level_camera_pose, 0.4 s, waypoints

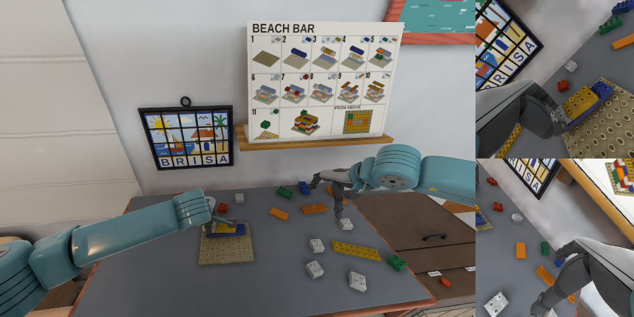R 261 395 366, 0 100 0, -28 0 96, 96, tips 15 -12 123, 21 106 124, 4 106 125. L -88 483 343, 0 100 0, 7 0 -100, 15, tips 15 -25 124, 17 -65 125, 7 -45 62. Base. Head -16 34. Camera 547, 0 56 83, 100 0 0
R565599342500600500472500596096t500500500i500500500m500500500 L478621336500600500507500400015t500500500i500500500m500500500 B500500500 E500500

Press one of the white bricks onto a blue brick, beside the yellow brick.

L477622336500600500512500401001t502479494i502522493m500501501 B500499500
